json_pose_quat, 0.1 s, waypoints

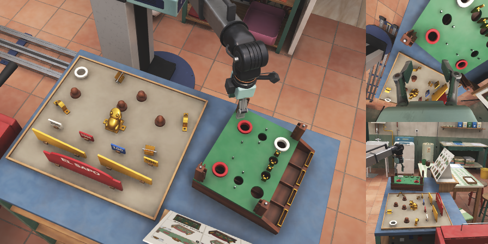R 520 -552 197, 1 0 -100, 57 -82 0, 68. Base. Camera 562 -1203 1147, -16 48 -86, 93 37 4
{"arm": {"position": [0.520, -0.552, 0.197], "rotation": [0.002, 0.954, 0.298, 0.002], "gripper": 0.068}, "base": [0.000, 0.000, 0.000]}

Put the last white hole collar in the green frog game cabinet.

{"arm": {"position": [0.414, -0.547, 0.186], "rotation": [0.000, 0.951, 0.308, 0.001]}}
